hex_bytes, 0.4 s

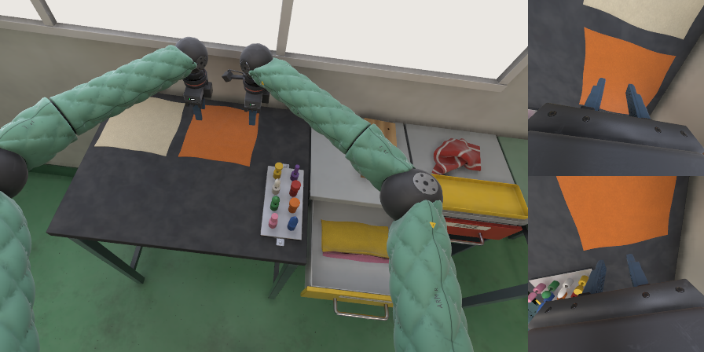R 18 721 652, 0 100 -1, 9 1 100, 38. L -152 722 663, 0 100 0, 9 0 100, 38. Base. Camera 1709, 6 86 51, 100 -7 0

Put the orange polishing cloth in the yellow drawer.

9198F5A308037F9800A7B91A8F2A2B800800800A77800800800
